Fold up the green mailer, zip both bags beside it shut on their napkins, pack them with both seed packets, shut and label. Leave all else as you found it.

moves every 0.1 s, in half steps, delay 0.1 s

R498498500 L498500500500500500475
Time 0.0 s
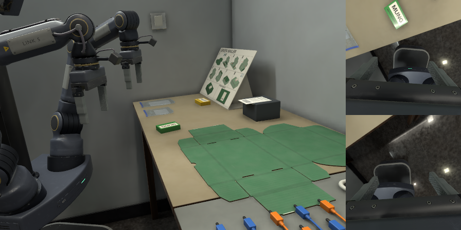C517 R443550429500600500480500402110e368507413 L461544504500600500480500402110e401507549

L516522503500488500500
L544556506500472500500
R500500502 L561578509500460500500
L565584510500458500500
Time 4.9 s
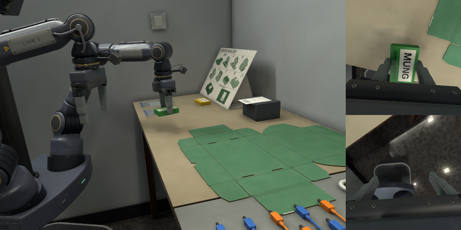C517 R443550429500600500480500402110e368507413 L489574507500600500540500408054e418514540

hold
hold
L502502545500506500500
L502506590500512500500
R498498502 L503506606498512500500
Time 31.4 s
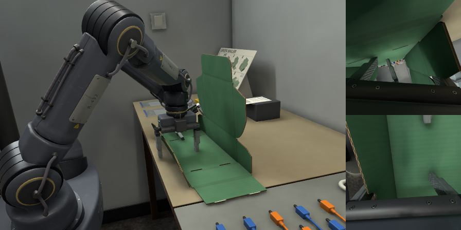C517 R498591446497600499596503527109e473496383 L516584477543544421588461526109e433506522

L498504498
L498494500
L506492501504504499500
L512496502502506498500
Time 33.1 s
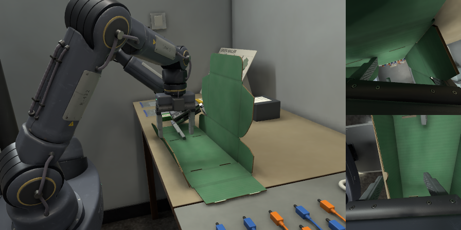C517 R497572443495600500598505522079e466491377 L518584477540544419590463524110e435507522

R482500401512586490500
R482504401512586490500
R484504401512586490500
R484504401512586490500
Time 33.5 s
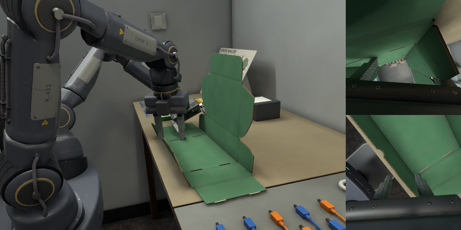C517 R494570424505599509593498463050e448484360 L518584477540544419590463524110e435507522

R484506399510588490500
R486510400510586490500
R493528417510572490500
R504552436508558491500
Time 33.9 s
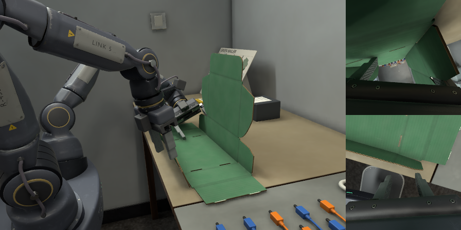C517 R491572402520598509550498414050e427483347 L518584477540544419590463524110e436507522

R518578469503532496500
R532588494
R557548500
R577502500
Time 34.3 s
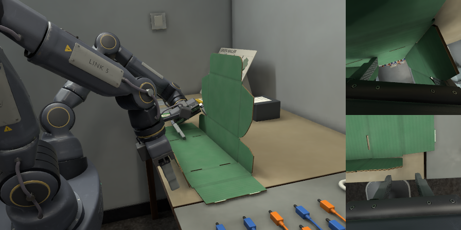C517 R494587394525596507525500403050e433483349 L518584477540544420590463524110e436507522

R578478516
R572472542
R550476568
R525482584500500498500
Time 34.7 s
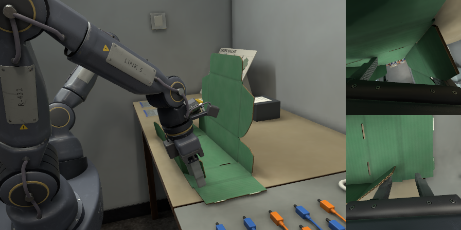C517 R511585398525597506525500403050e445484355 L518584477540544420590463524110e435507522

R492490586503500492500
R465498579505500487500
R442510561505500487500
R436516541504500489500
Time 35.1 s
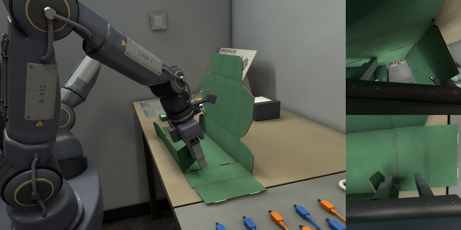C517 R511583416530595508525500403050e450484362 L518584477540544420590463524110e435507522

R480500509
R532480481500500498500
R547474456
R541480442501500504500
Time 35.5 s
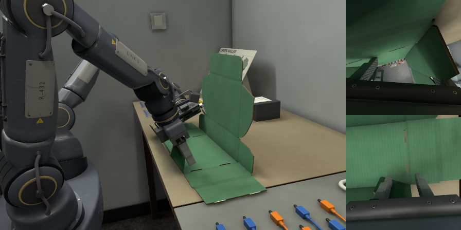C517 R507583419535593509525500403050e448483362 L518584477540544419590463524110e436507522

R546498439508498524500
R554514441516496544500
R563520446525494551500
R570518450536492549500e601562470
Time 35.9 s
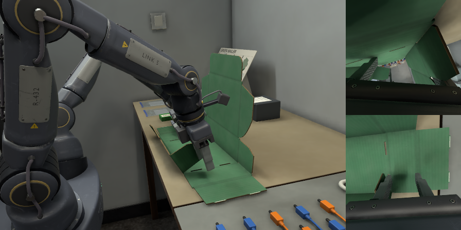C517 R517582406518597515525510404050e452486357 L518584477540544420590463524110e436507522

R581512458547492541500
R594502464558494527500
R600496486554498514500
R605496505539500507500
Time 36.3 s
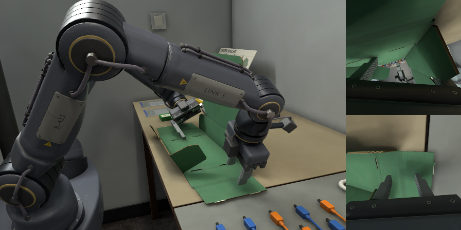C517 R535585397487587547522549416050e474502349 L518585477540544420590463524110e435507522

R580500541524500502500
R539506576513500498500
R494504564508500487500
R457496514507500473500
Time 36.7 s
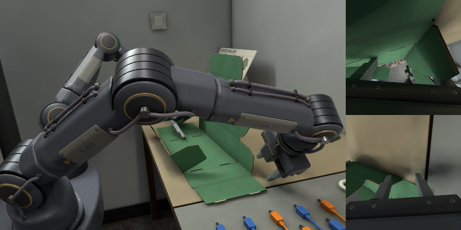C517 R552585405484574565520567428050e488518351 L518585477539544420590463524110e435507522

R437492488506502467500
R429492499502502466500
R430494518485506469500
R438494529464512473500
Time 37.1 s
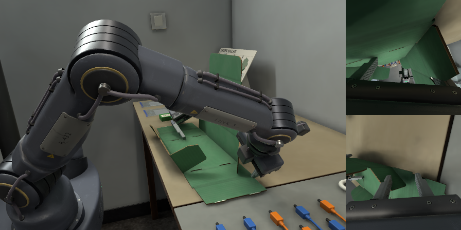C517 R541584407502573568534564431050e474506343 L518585477539544420590463524109e435507522

R450494538451514479500e439434556
R464494542448518482500e460452564
R479496547448520482500e483468572
R490494555448518482500e500478589
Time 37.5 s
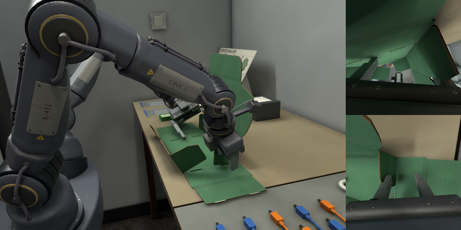C517 R530583414522589541534532412050e461492353 L518585477539544420590463523110e435507522

R507494560456516484500
R530498560476512487500
R532496545
R503474496498500500500
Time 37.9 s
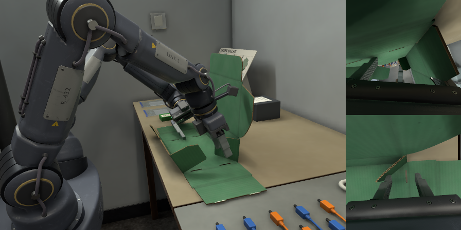C517 R532582427535593510525501403050e463489372 L518585477539544419590463524110e436507522

R474448455500500502500
R474434440499500504500
R485438446
R494464468499500504500
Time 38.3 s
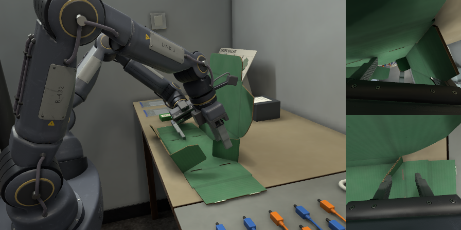C517 R530573421535593509525500403050e457487366 L518585477539544419590463524110e436507522

hold
hold
hold
hold
